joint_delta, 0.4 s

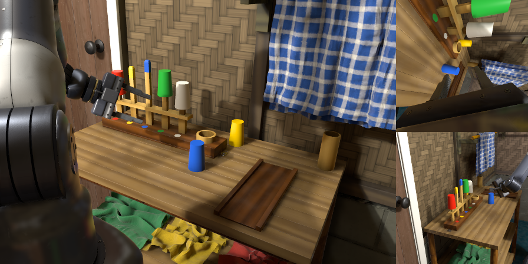R joints -48 50 90 -72 71 28, 511 196 165, 65 -62 -43, 52 -5 85, 59. Torso joints 503. Base. Camera -135 -358 466, 79 46 -40, 51 -86 2

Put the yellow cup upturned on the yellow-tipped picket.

R658461489584358688500 B500500500
